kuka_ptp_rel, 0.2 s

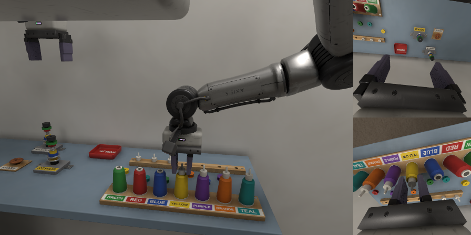R joints 58 32 -105 112 -129 73 -95, 342 -104 100, 0 0 -100, -8 100 0, 26. L joints 72 66 -74 127 -96 94 -121, 405 302 368, 0 0 -100, 0 100 0, 94. Torso joints 592. Base. Camera -161 -188 378, 94 19 -27, 20 -98 2

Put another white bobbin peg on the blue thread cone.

R: PTP_REL {A1 1.11, A2 -0.30, A3 0.75, A4 0.05, A5 1.54, A6 0.73, A7 -0.47}
R: GRIP(25.3)
